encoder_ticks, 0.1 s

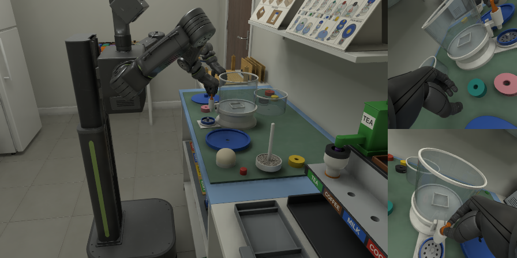R joints 130 12 -118 128 72 -68 145, 421 20 161, 9 26 -96, 94 -35 0, 0, tips 13 29 104, 14 46 106, 6 37 53, -9 36 47, -18 35 43. L joints 110 72 -112 109 104 -49 -15, 499 266 130, 0 0 -100, -67 74 -1, 20, tips 12 -23 104, 18 -56 105, 4 -55 105, -10 -56 102, -23 -58 92. Torso joints 638. Base. Camera 173 -1239 603, 12 89 -43, 99 -13 -1
3531,2190,704,3504,2870,1274,3696,0,13,29,104,14,46,106,6,37,53,-9,36,47,-18,35,43,3303,2864,770,3292,3232,1494,1873,20,12,-23,104,18,-56,105,4,-55,105,-10,-56,102,-23,-58,92,638,0,0,2048

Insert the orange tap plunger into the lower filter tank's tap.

3527,2179,690,3505,2857,1282,3713,0,14,39,101,15,36,102,6,37,53,-9,35,48,-18,35,43,3302,2864,769,3292,3231,1495,1873,20,13,-23,104,18,-55,105,4,-54,105,-10,-57,103,-23,-58,92,639,0,0,2048
